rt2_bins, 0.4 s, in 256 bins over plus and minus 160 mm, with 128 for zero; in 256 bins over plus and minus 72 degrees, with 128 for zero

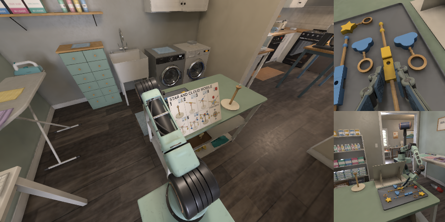R 650 -275 850, 0 -78 -62, -100 0 0, 22. Base. Head -27 44. Camera -7 98 1501, 64 -33 -70, -45 -89 0

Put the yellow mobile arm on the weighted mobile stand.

0 128 128 130 128 128 128 241 128 128 128 128 128
